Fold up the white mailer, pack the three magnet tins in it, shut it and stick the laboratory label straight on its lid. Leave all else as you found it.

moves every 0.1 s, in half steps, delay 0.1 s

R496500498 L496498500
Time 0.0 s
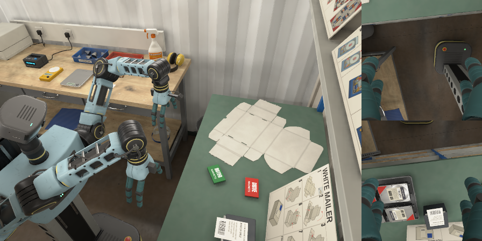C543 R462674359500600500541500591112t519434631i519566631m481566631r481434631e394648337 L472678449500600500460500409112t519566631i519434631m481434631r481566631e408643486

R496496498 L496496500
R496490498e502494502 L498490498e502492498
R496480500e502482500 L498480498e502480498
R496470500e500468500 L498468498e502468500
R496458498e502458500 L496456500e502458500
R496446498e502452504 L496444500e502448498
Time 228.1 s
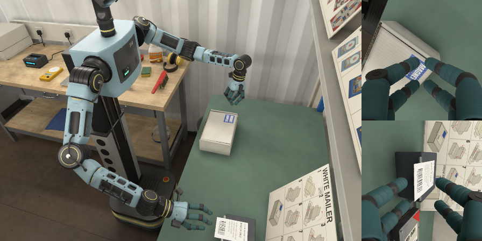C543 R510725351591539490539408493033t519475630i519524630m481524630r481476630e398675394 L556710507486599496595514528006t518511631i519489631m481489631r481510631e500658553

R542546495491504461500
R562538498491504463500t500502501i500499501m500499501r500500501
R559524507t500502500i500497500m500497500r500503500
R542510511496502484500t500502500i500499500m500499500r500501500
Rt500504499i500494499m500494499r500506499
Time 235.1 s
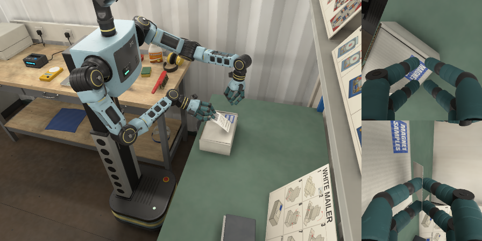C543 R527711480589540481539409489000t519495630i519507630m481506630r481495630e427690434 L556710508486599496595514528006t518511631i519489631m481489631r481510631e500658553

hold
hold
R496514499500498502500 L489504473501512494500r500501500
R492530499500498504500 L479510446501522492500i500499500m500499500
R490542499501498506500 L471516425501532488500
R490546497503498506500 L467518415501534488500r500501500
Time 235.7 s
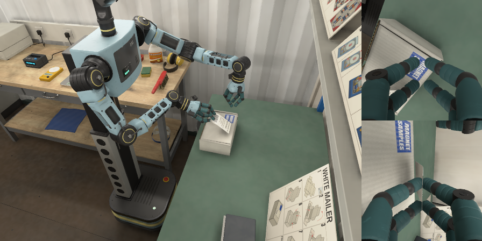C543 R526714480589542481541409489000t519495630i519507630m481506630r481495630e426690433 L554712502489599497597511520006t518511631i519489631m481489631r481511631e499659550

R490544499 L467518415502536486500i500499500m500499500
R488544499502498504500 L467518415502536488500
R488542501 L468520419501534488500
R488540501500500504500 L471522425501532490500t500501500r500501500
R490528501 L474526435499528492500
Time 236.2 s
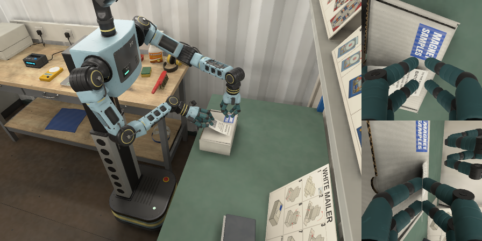C543 R525723480588544483543410488000t519495630i519507630m481506630r481495630e425691434 L549716485497600500600503496007t518512631i519488631m481488631r481512631e497661541

L475530445499526494500
L476534455500522496500
L479538462500518496500
L480550470500516498500
L481558478500512498500
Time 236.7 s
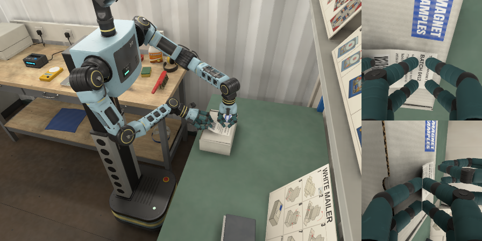C543 R524725480587545482544411488000t519495630i519507630m481506630r481495630e424691434 L545723476500600500598500481008t518512631i519488631m481488631r481513631e495661534

L484548486
hold
hold
Lt500500501i500498501m500498501
L494514499500500502500t500501501i500499501m500500501
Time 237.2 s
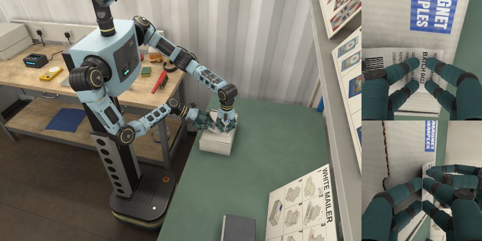C543 R524725480587545482544411488000t519495630i519507630m481506630r481495630e424691434 L543728475502600500598499478006t519512630i519489630m481489630r481512630e494662532

R498500500 Lt500498500i500504499m500505499r500496499
Rt500507497i500486493m500486493r500511495 Lt500494498i500509496m500510496r500491497
R498498500t500502499i500495498m500495498r500504498 Li500509496
Rt500499500i500501500m500501500r500499500 L494514501t500496499i500505498m500506498r500494498
R500496500t500497500i500503500m500503500r500497500 Lt500499501i500500501m500501500r500499500
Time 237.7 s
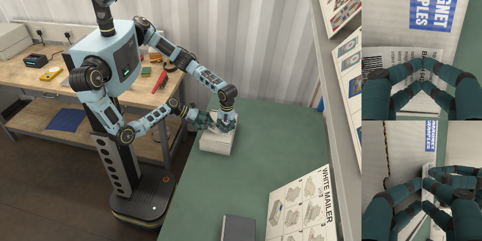C543 R524725480587545482544411488000t519494631i519508631m481507631r481493630e424691434 L543728474501600500597499477000t519508629i519495628m481494629r481507628e494662532

R500496500t500500499i500501500m500501500r500499500 Lt500501501i500498501m500499501r500500501
Rt500498500i500502500m500502500r500498500 Li500497501m500498501r500502501
R500496500t500494500i500506500m500506500r500494500 Lt500502501i500497501m500497501
R500496500t500489500i500507500m500508500r500489500 Li500497501m500496501r500503501
R500496500i500505500m500506500 Li500497501
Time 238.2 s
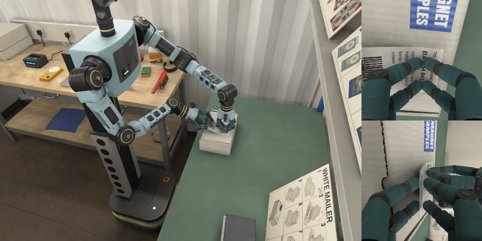C543 R524724480588545482544411488012t519486631i519514631m481513631r481487630e425691434 L543728474501600500597499478000t519509629i519493629m481493629r481508629e494662532

R500496500t500489500i500506500m500507500r500488500 Lt500502502r500503502
R498496500t499491500i500505500r500488500 Lt500501501i500498501m500498501r500502501
R490498501r500488501 Li500500501m500500501r500500501
R482498502t500496500m500502500r500490501 Lr500501501
R474500505t500503499i500493498m500493498r500502499 Li500499501m500499501
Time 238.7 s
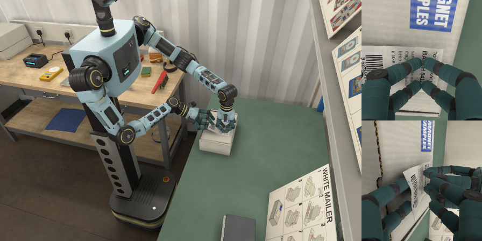C543 R524723480588545482543411488027t518476631i519519631m481519631r481479630e425691434 L543728474501600500597499477000t519509629i519492629m481492629r481507629e494662532

R470500506t500513496i500481493m500482493r500517494 Lt500502501m500498501r500502501
R472500505t500521492i500471485m500471485r500529486 Li500498501
Rt500520492i500474485m500473485r500529484 Lt500503502i500498501m500498501r500504502
Rt500493504i500516506m500516506r500491503 Lm500498501
Rt500488506i500526510m500522508r500488503 Li500497501
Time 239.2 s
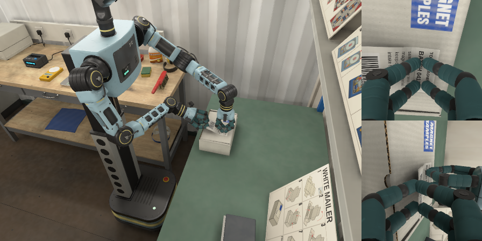C543 R521724481588545483544411488000t518487628i519503625m481506627r481488629e423691434 L543728474500600500597500477000t519508629i519491630m481490630r481507629e494662532

Rt501486506i500530510m500525507r500486503
Rt501495502i500515504m500511503r500490502 Lt500504502r500504502
Ri500502500m500502500 L498510502m500498501
R498500500t500502499i500496499m500497499r500496500 L498498500
Rr500497500 L494486499
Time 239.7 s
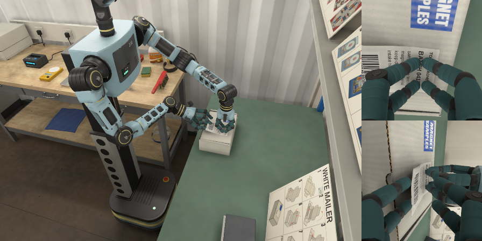C543 R521723481588545483544411488027t519479632i519522631m481522631r481478632e422691434 L543728474501600500597499478001t519508629i519491630m481490630r481507629e494662532

Rr500498500 L488478499
Rm500499500r500498500 L480476502
Ri500499500r500499500 L474484505i500498501m500498501r500502501
L477496507t500501500r500502500
L483508506
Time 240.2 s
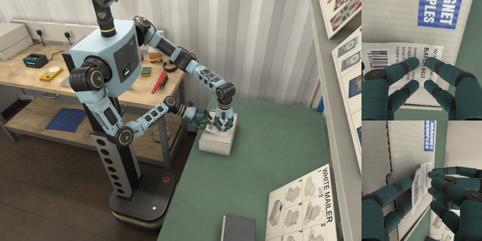C543 R521723481587545483544411488024t519480631i519520631m481520631r481478631e422691434 L539725474501600500597499478008t519512631i519488631m481488631r481512631e494664536

Rr500499500 L490516503
Rr500501500 L494520503
L496520500
L498516500
hold
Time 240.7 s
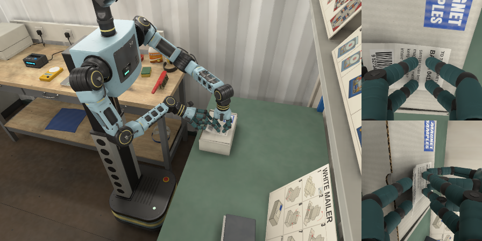C543 R521723481587545483544411488023t519480631i519520631m481520631r481479632e422691434 L539727475500600500597500478008t519512631i519488631m481488631r481512631e493665536

Rr500501499
Rr500502499
hold
Rr500502499
R496498500 Lr500500501
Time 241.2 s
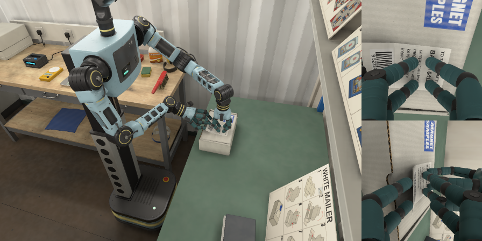C543 R521723481588545483544411488023t519480631i519520631m481520631r481479631e422691434 L539727475500600500597500478008t519512631i519488631m481488631r481512631e493665535

R486498502r500502499
R472496505500500502500e491502491
R461494507r500503499
R452490504502500504500t500497500i500503500m500503500r500500499
R456480485 Lt499501501r500502501
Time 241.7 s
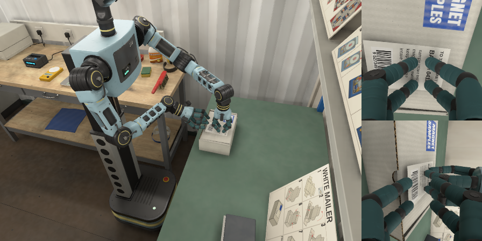C543 R516723482587546483544411488024t519480631i519520631m481520631r481481631e420692432 L539727475501600500598499478008t519512631i519488631m481487631r481512631e493665536

R459472461500498502500t500494500i500506500m500506500r500494500 L498508502i500499501
R458464441500496500500t500494500i500506500m500506500r500493500 L498496500
R459460427500494498500i500506500m500505500r500494500 L496482502t500502500i500498501m500498501r500503501
R461456414500492496500t500490500i500511500m500511500r500488500 L484472504500492500500t500503500i500497501
R462454404497490494500t500495500i500506500m500506500r500494500 L471468508500484500500t500503500m500498500r500503500
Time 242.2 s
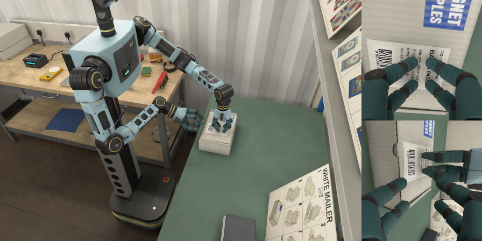C543 R508716471587547486545412489041t519471631i519529631m481528631r481472631e412690419 L539726475500600500598500479011t518514631i519486632m481486632r481514632e493665537

R465452394497490492500t500485500i500515500m500516500r500484500 L459472511500476500500i500498500
R469456393497488490500t500487500i500514500m500514500r500486500 L453478514500474500500
R478468420 L446486517500480502500
R488482453 L442498519
R496492482 L454516516t500499500
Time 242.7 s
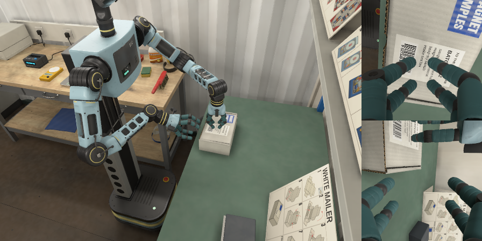C543 R502709454590543492542410493073t519455631i519545631m481545631r481456631e403681400 L529722477501600500600499493015t518516631i519485632m481485631r481516631e491670544

L473528511r500499500
L489532505
L494530503500500500500
L496524500
L498520500
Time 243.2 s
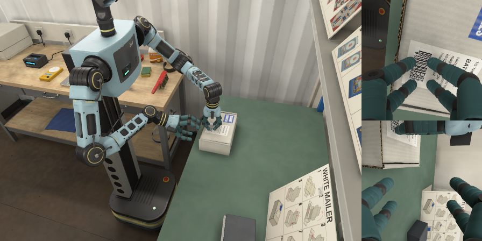C543 R502709453590542492542409493074t519455631i519545631m481545631r481455631e403681400 L526727478500600500600500493014t518515631i519485632m481485631r481515631e489672545

L498514502
L498508502r500501500
L498496502
L498480502t501501500
L500458500
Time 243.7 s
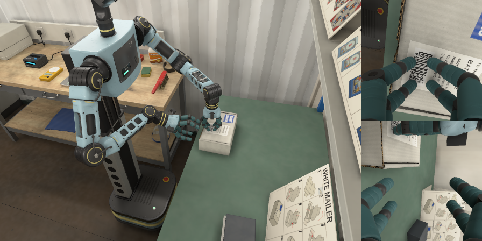C543 R502709453590542491542409493074t519455631i519545631m481545631r481455631e403681400 L526727478501600500600499493014t519515631i519485632m481485631r481515631e489672546

L500440500
L500448502
hold
hold
hold
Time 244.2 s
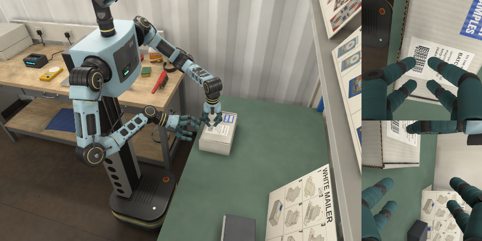C543 R502709453590542491542409493074t519455631i519545631m481545631r481455631e403681400 L527719478500600500600500493014t519515631i519485632m481485631r481515631e491670546

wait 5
R498498502
hold
hold
L529504490
R498500502 L558512483
